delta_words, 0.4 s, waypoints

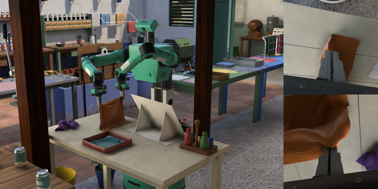R -319 716 2634, 4 100 -3, -68 1 -74, 2. L -155 716 2809, 4 100 -3, 74 -5 -67, 2. Base. Camera 887, 0 24 97, 100 1 0

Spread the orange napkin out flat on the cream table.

R left 37 down 46 away 34 tipright 1 close 2 L left 36 down 47 away 35 tipnear 1 tipright 1 close 2 B500500500
